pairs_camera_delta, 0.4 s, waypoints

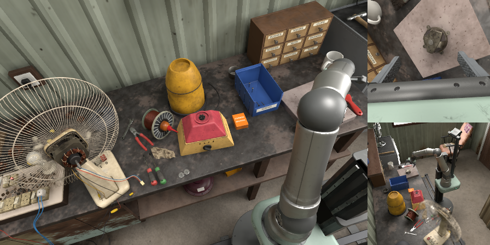R 602 -134 983, 31 20 93, -7 98 -18, 110. Camera 975, -13 -58 -81

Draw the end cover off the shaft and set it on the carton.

done
